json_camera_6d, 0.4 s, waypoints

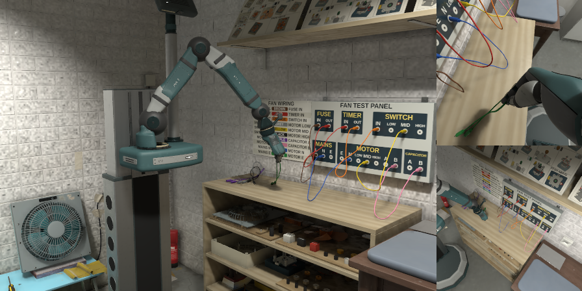R 265 63 1714, 16 66 73, 37 65 -67, 0, tips 8 49 123, 18 41 122, 6 46 62. Base. Camera 457, -1 -99 -14
{"arm": {"position": [0.265, 0.063, 1.714], "rotation": [0.916, -0.375, 0.144, 0.370, 0.646, -0.668], "gripper": 0.000, "thumb": [0.008, 0.049, 0.123], "index": [0.018, 0.041, 0.122], "middle": [0.006, 0.046, 0.062]}, "base": [0.000, 0.000, 0.000]}

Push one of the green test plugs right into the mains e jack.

{"arm": {"position": [0.263, 0.171, 1.659], "rotation": [0.948, -0.281, 0.152, 0.304, 0.648, -0.698], "gripper": 0.000, "thumb": [0.016, 0.058, 0.120], "index": [0.020, 0.035, 0.119], "middle": [0.007, 0.045, 0.062]}, "base": [0.000, 0.000, 0.000]}
